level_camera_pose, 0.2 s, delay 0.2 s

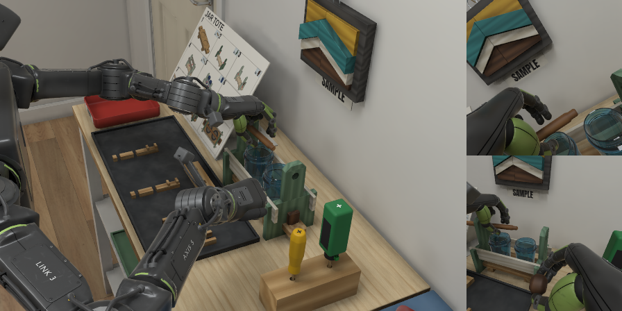R 25 751 902, -9 81 58, 89 -20 41, 23, tips 16 27 124, 23 67 125, 6 64 125, -10 43 56, -22 42 51. L 81 740 1133, 43 90 9, -80 43 -42, 30, tips 16 -24 124, 24 -69 126, 7 -70 125, -10 -40 66, -22 -39 60. Base. Camera 916, 1 57 82, 100 -2 0
R506688475491581558589480541023t500500500i500500500m500500500r500500500l500500500 L520685533543590509420543458030t500500500i500500500m500500500r500500500l500500500 B500500500

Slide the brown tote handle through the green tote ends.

R506688475491581558589480541008t501512497i499490497m500496498 L520685533543590509420543458014t499492500i500512499m500509500
